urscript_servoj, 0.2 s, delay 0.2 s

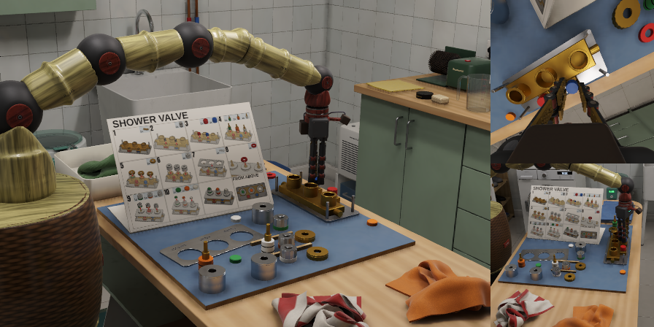R joints -7 66 10 38 0 66 -153, 860 96 77, 0 -1 -100, 35 94 0, 27. Torso joints 329. Base. Camera -146 -1507 755, 42 85 -32, 90 -44 1
servoj([-0.1153, 1.1477, 0.1697, 0.6628, -0.0057, 1.1523, -2.6659])
rq_move(203)
set_torso([0.329])
set_base([0.000, 0.000, 0.0000])

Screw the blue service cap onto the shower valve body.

servoj([-0.1145, 1.1448, 0.1714, 0.6666, -0.0022, 1.1459, -1.7664])
rq_move(222)
set_base([0.000, 0.000, -0.0001])
